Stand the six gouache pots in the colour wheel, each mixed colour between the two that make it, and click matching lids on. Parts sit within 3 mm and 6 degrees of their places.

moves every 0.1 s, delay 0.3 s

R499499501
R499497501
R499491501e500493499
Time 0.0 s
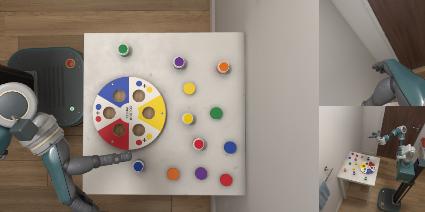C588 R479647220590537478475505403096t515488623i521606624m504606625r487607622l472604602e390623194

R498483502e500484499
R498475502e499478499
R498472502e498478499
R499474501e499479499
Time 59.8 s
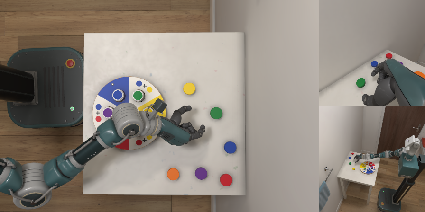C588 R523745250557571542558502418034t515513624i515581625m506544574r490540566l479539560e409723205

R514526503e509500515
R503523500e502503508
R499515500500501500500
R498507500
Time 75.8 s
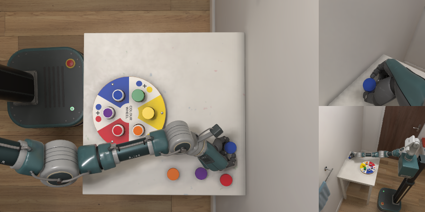C588 R548762226556579525539501408023t515520625i515572625m507543574r490540566l479539559e430715221

Rt500508498i501492498m500500497r500501498l500500499
Rt500511498i501488497r500500497l501500497
R499498501m500500497
R499493501t500512498i501488497m500500497r500500497
R497484502t501511498i502490498m500500497r500500497l500500498
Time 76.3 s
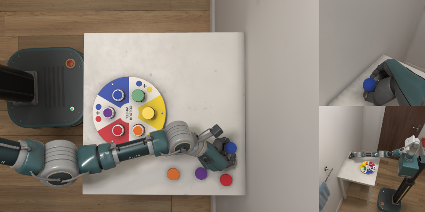C588 R548762226556579524539501408021t515521624i515570626m507544573r490540565l479539559e430714221

R494474503t500507499i501493499m500500497l500500498
R484469508500499500500t500506499i501495499m500500497r500500497l500500498
R471469513500498500500r500501498l500501499e483505477
R459475519500497500500i501493499l500501499
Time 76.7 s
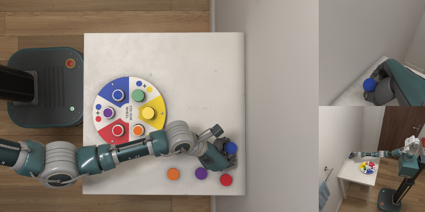C588 R548759227556579525539501408020t515521624i515570625m507544569r490540561l479539555e430714221

R453484522t501507499i501492499m500501499l500501499
R450492524500497500500t501509498i501491498m500501498r499501499l500501499
R450497525500497500500t501510498i501490497r499501498l500501498e471513484
R449499525500497500500t501511498i501489497m500500498e472511485
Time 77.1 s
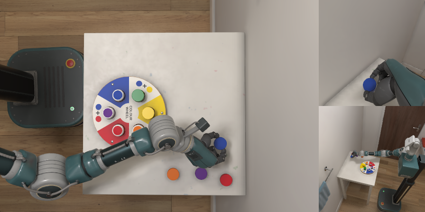C588 R536748232556579526541501409020t515521624i515570626m507544567r490541559l479540554e423717212

R449500525500497500500t501512498i502488497m500500498r500501498e473511488
R449500525500497500500e473511490
R450501525500497500500r500501499e474510492
R450500525500497499500r500501499l500501499e475508493
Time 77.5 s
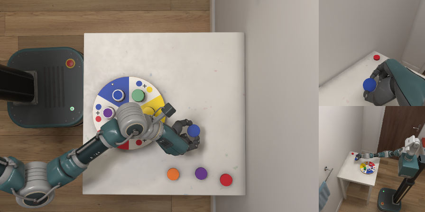C588 R516746241555579528544500410020t515521624i515569625m507545564r490541557l478541552e411722206

R450500525500497500500
R449500524500497500500
R449500524500497500500
R450501524500497500500e477507498
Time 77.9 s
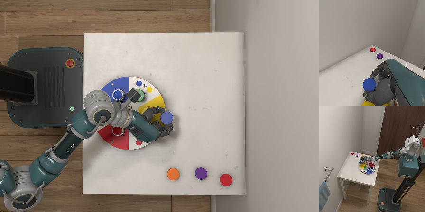C588 R496746251555578530548500412020t515522624i516569625m507545563r490543556l478542551e401726203

R452501524500497500500e480506500
R456501522500497500500e481506501
R463502519e483506502
R473503514500498500500e487504502
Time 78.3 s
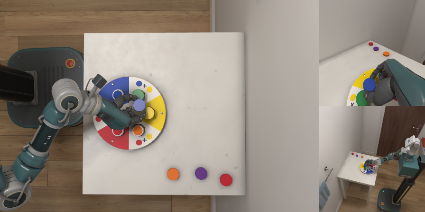C588 R476746260553578532551500414020t515522624i516569625m507545563r490543556l478542551e391730202

R483504509t501509499i500492499e491503501
R491503505t501505499i500495499m500500501r500500501l501499501
R496502502m500500502r500500502l501499502
Rm500500503r500499502
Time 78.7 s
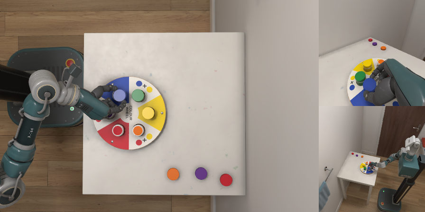C588 R463747267553578533554500416020t515522624i516569625m507545563r490543556l478542551e385732203

Rt500506499r500499502l500499502
hold
hold
R499502500
